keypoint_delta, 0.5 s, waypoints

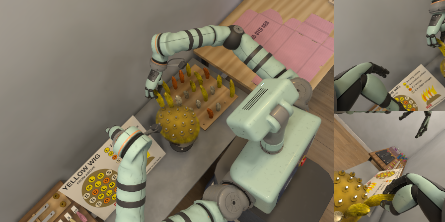R -147 899 481, 2 100 -6, -66 -3 -75, 11, tips 13 29 103, 20 50 104, 6 54 105. L -218 763 250, 0 100 0, 79 0 -61, 81, tips 13 10 103, 18 -89 104, 3 -90 105. Base. Camera 1302, -11 91 41, 99 12 0

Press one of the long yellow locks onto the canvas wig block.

R504526502488500489502500506t502519492i498492497m499487495 L500500501500500500501500500
